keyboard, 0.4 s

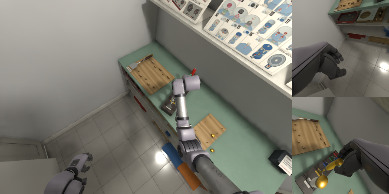R 248 667 407, 1 100 -1, 32 1 95, 29, tips 15 25 124, 22 69 125, 5 69 125, -12 41 61, -27 39 55. L -339 779 -64, 3 98 -21, 7 -21 -98, 26, tips 15 -26 124, 22 -68 126, 5 -68 126, -11 -40 66, -27 -38 59. Base. Camera 993, 0 90 44, 100 0 0

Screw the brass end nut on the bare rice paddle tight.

R> s1 q48 z2 thumb 0 -1 0 ring 0 0 2 little 0 0 1
